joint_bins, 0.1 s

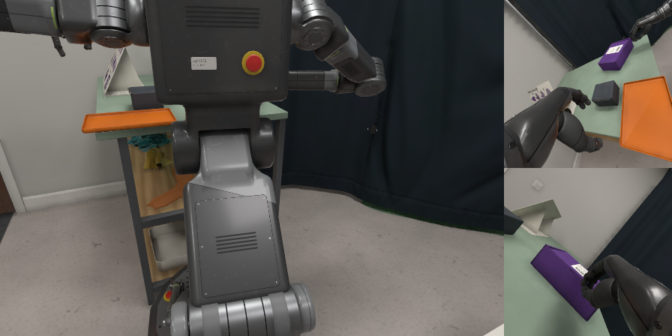R joints 41 57 -78 140 -33 -69 85, 418 -140 905, 68 11 -73, 71 17 68, 0, tips 16 43 122, 23 54 124, 6 55 124, -10 41 63, -22 40 57. L joints 68 99 -52 107 126 -62 -40, 385 410 1054, 13 -13 -98, -69 70 -18, 70, tips 15 -5 125, 24 -89 125, 6 -89 126, -10 -40 66, -21 -39 60. Torso joints 267. Base. Camera -722 87 1148, 87 -21 -44, -22 -98 2

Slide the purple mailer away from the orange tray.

125 121 124 118 116 123 137 21 128 128 128 128 128 128 128 128 128 128 128 128 128 128 128 128 128 127 128 128 129 128 185 128 128 128 128 128 128 128 128 128 128 128 128 128 128 128 129 128 128 128
